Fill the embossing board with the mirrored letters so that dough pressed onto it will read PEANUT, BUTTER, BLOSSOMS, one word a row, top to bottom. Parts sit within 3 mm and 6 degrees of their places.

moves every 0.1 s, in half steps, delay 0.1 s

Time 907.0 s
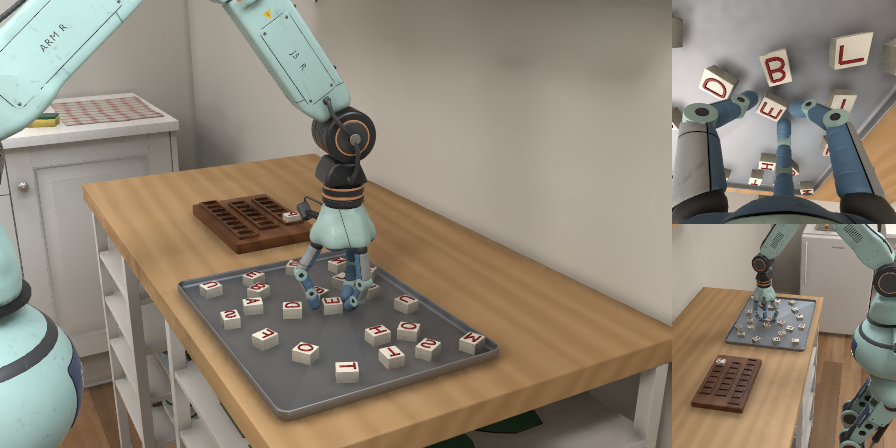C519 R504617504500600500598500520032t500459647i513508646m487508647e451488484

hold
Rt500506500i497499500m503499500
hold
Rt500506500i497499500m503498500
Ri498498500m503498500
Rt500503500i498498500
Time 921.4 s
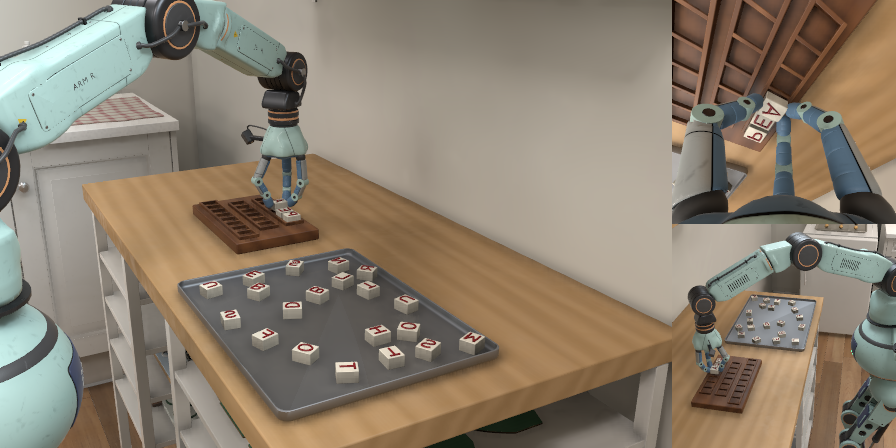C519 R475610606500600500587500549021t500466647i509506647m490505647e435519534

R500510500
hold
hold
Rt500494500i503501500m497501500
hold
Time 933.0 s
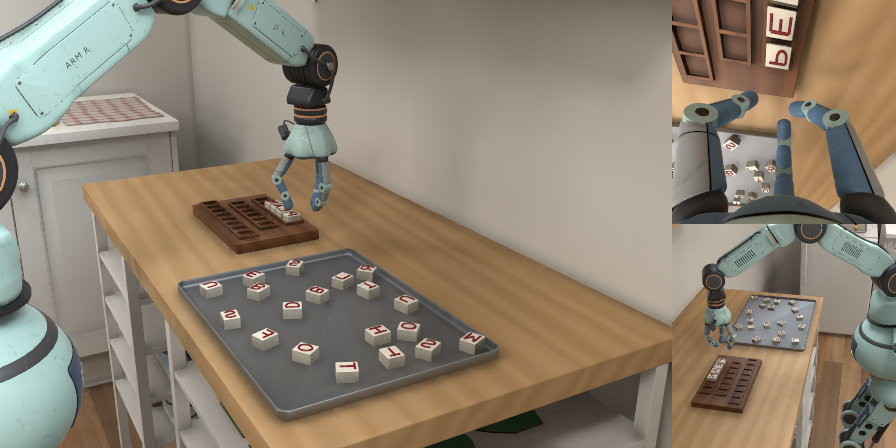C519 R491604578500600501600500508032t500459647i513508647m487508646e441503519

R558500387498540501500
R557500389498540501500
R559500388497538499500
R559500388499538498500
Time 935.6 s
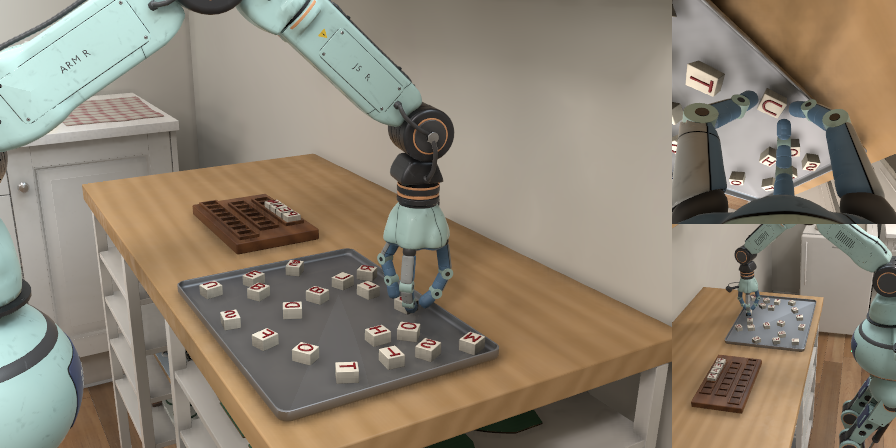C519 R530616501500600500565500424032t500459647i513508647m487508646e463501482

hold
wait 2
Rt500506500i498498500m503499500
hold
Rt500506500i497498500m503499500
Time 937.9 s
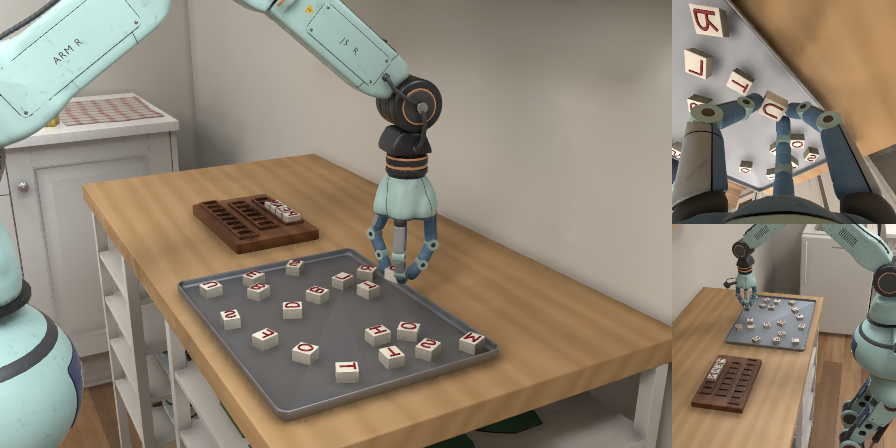C519 R525606509501600500572500431022t500465647i509505647m490505648e457494485

R441492615501462502500
R438500618500460500500
R438502621500460500500
R438502618501462502500
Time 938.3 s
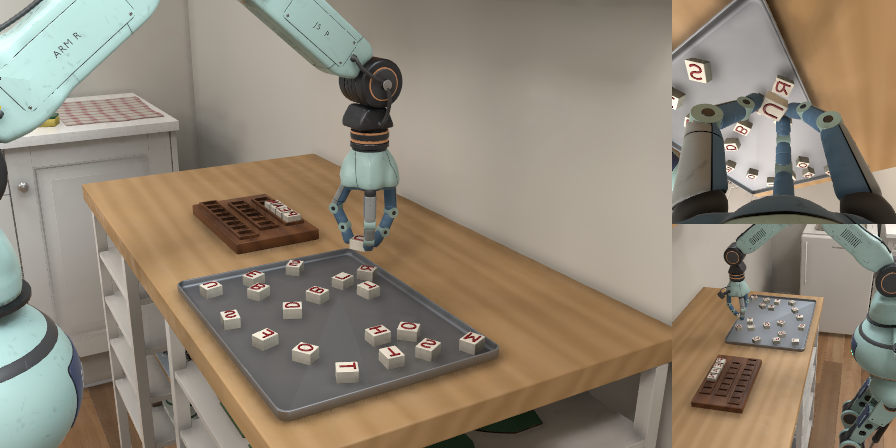C519 R511604538501600500591499458022t500465647i509505647m490505648e449493500

R440500617501462502500
R440500617501462502500
R438500618501460502500
R439500620503460501500
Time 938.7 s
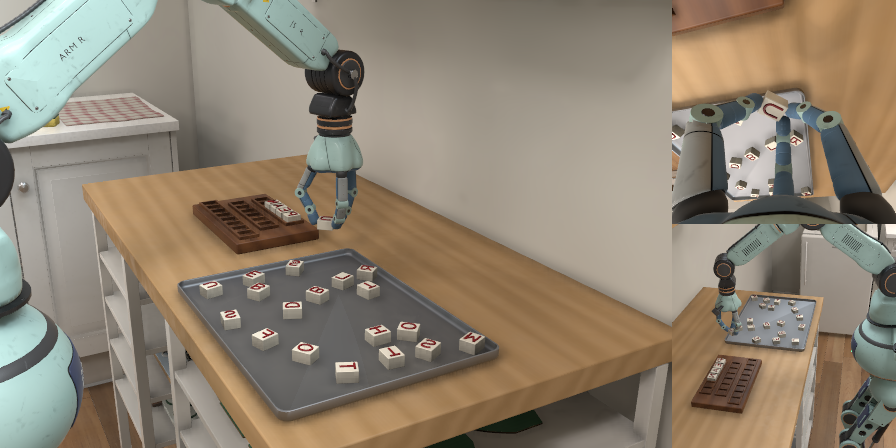C519 R497604564500600499599500486022t500465647i509505647m490505648e443498513

R439500620502462499500
R440500617500462500500
R440502617501462502500
R441504615503462501500
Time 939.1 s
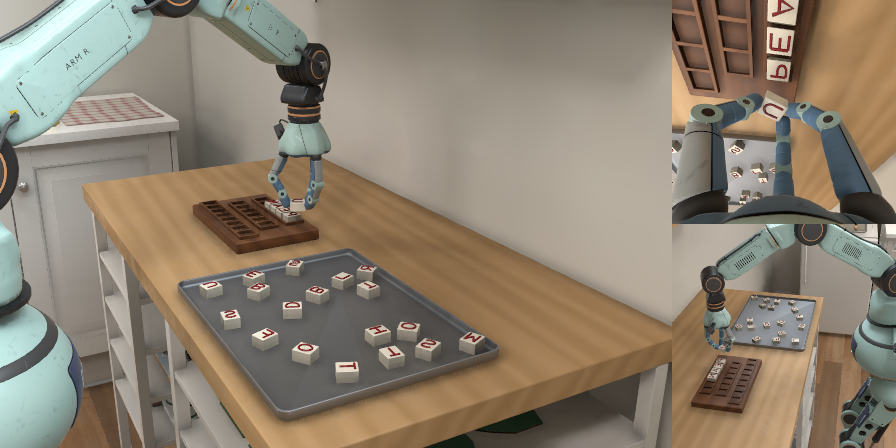C519 R483604590500600499599500516022t500465647i509505647m490505648e437509526

R441506612503464501500
R451510594500470500500
R462512574502476499500
R476508551503484501500
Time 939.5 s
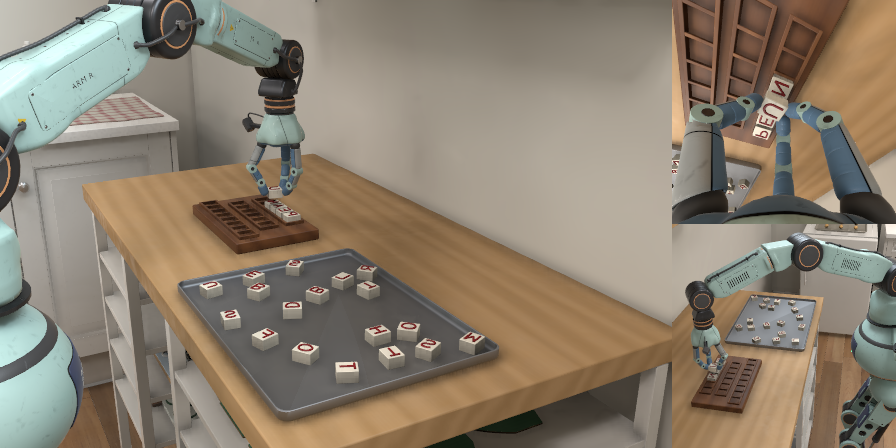C519 R472605611500600499592500538022t500465647i509505647m490505648e433522536

R486506530501490502500
R494508513500494500500
R499508506
hold
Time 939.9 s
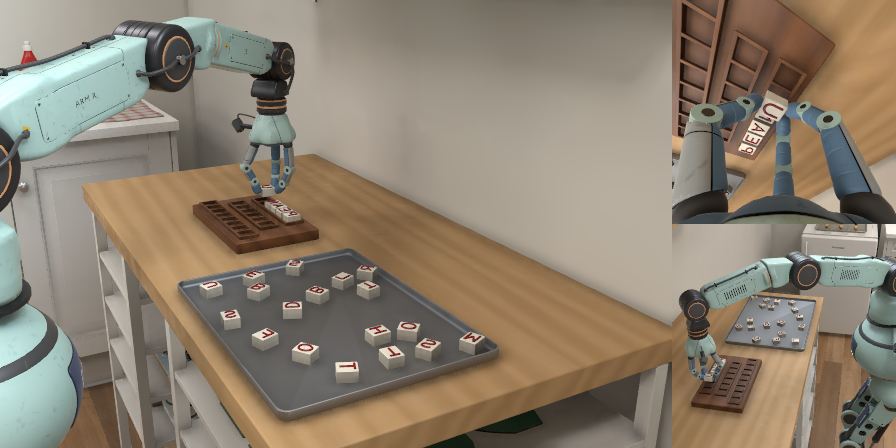C519 R468607618500600499589500546022t500465647i509505647m490505648e431533541

hold
hold
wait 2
R503502501
R503506501500498500500
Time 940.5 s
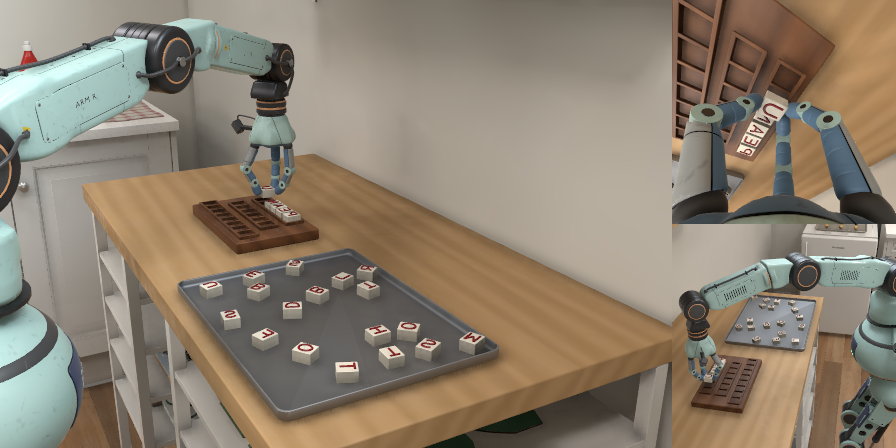C519 R468607619500600500589500547022t500465647i509505647m490505648e431533541

R503510501
R500512500
R500514500
R500514500
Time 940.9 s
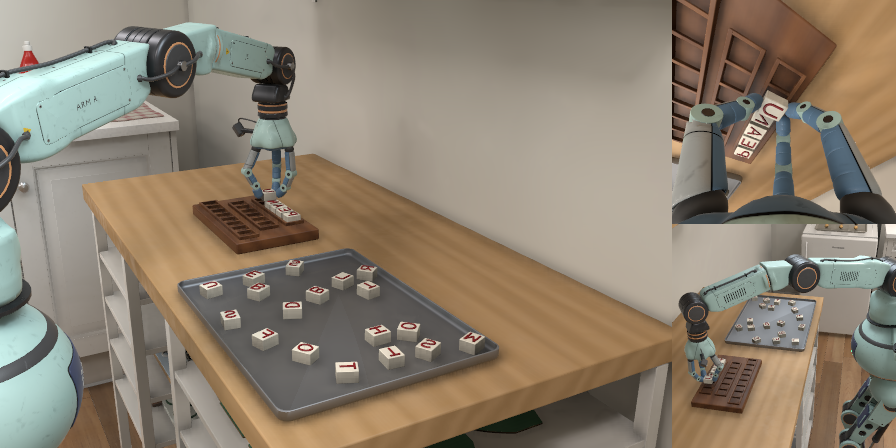C519 R469609619500600500588500547022t500465647i509505647m490505648e431535541

R501512502
R500508500
R500504500
hold
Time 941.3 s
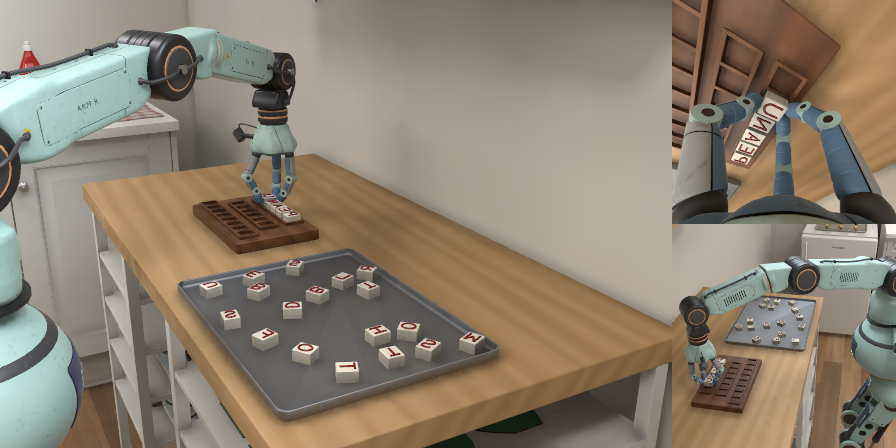C519 R469612619500600500588500547022t500465647i509505647m490505648e431536542

hold
Rt500494500i503501500m497502500
hold
Rt500493500
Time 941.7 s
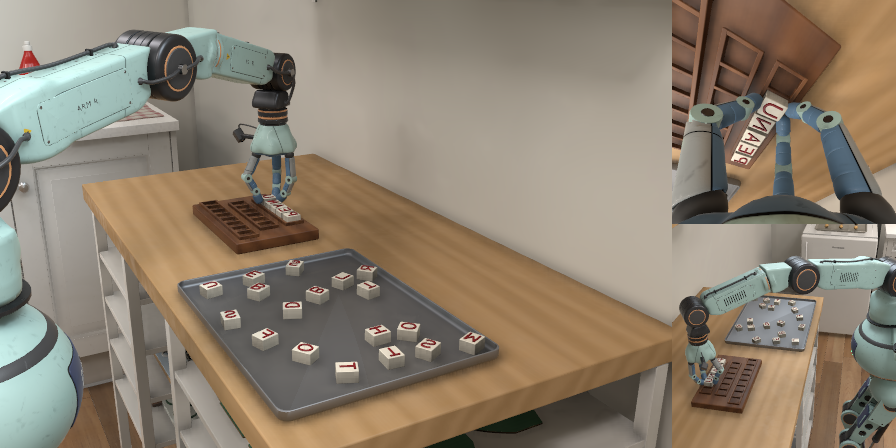C519 R469612619500600500588500547023t500463647i509505647m490505647e431536542

Ri503502500
Rt500499500i502502500
Rt500501500i501501500m501500500
Rt500502500
hold
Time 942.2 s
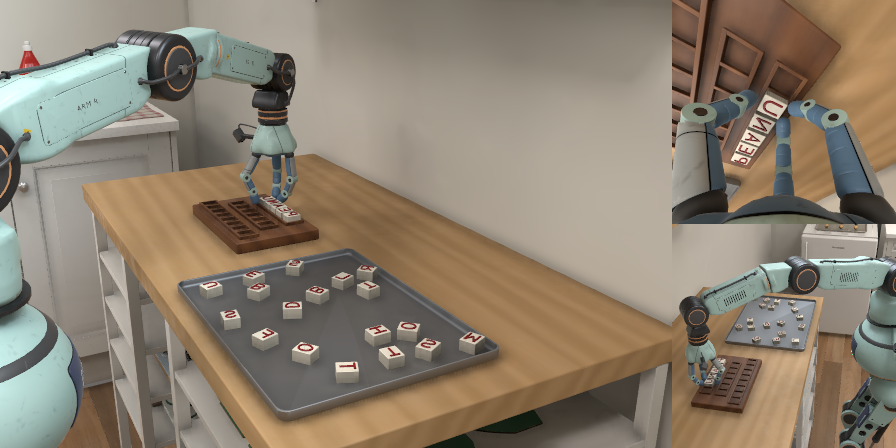C519 R469612619500600500588500547030t500459647i513507647m488506647e431536542

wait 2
R503486501
R503472498500502500500
R510464479500508500500m499501500
R520464456500516500500
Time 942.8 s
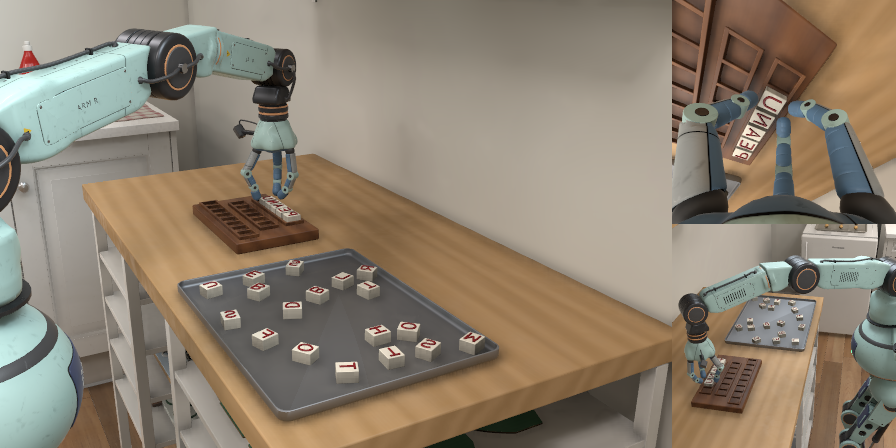C519 R469608618500600500589500546030t500459647i513507647m488506647e432531540

R532476432500526500500
R540492410500532500500m499501499
R546498394500538500500
R549498385500544500500
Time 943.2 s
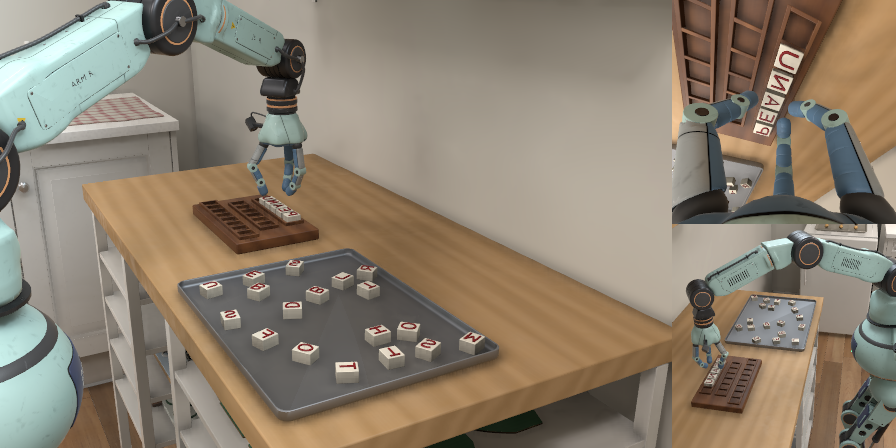C519 R476604604500600500595500530031t500459647i513507647m487507647e434515532

R550500382500544500500
R552500381498544501500
R552500378498544501500
R552500378498544501500i501501500
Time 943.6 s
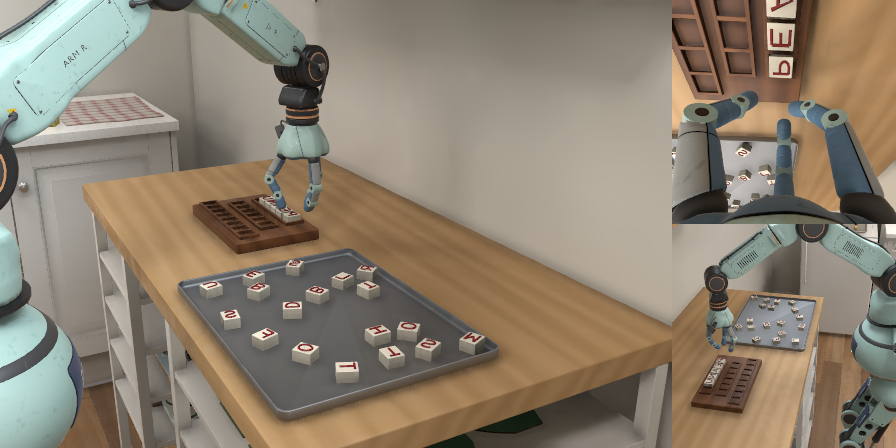C519 R487604579500600501600500497031t500459647i513507647m487508646e440500518

R552500381498546501500
R552500381497546499500
R553500380497544499500
R553500380498544501500
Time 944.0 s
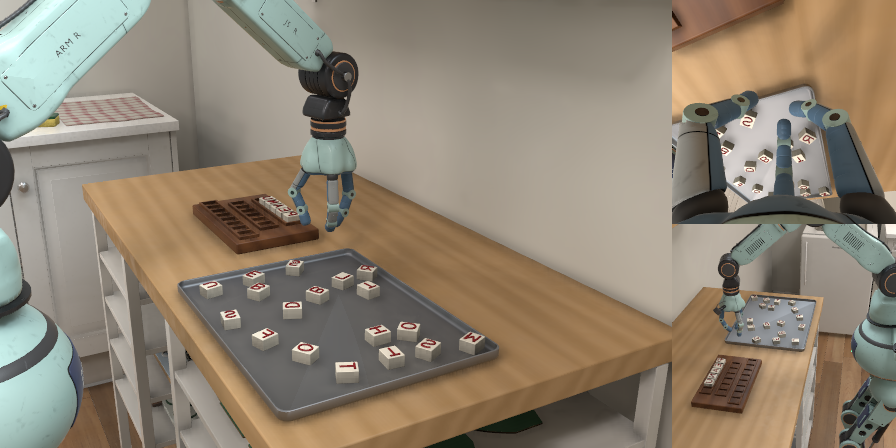C519 R501604548500600501591500459032t500459647i514508647m487508646e446491501

R551506384500542500500
R548512390499540498500
R540520407497534499500
R530524428497528499500
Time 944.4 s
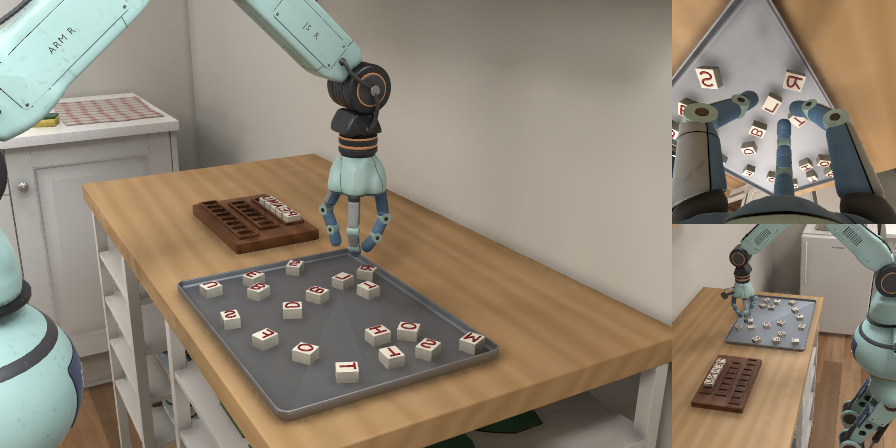C519 R511605526500600501576501435032t500459647i514508647m487508646e450490492

R522526450497520499500
R515520471500510500500
R506514487500504500500
R500510496
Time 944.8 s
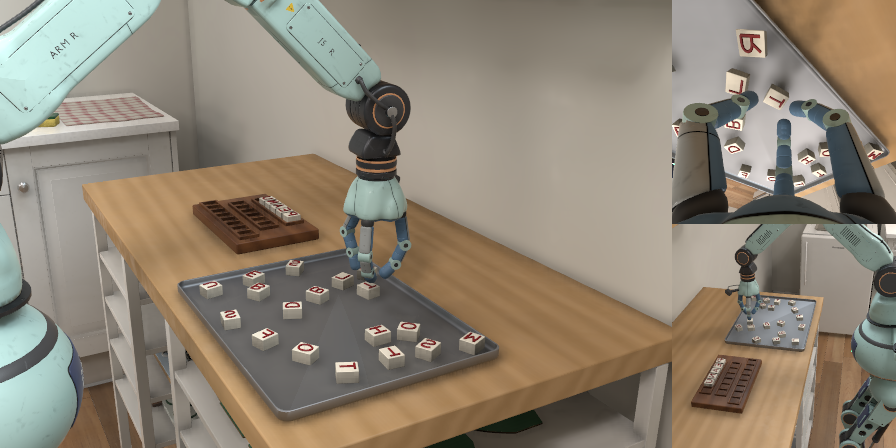C519 R516611514500600501565501424032t500459647i514508647m487508646e454492488

R500506500
R501502502
hold
hold
